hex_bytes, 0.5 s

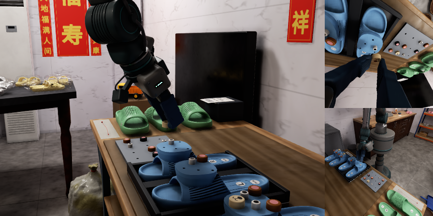R 14 175 698, 40 81 43, -49 -21 84, 20. Camera 322, 0 22 98, 100 0 0

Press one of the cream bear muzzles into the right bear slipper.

8BF77884C800800800D2A
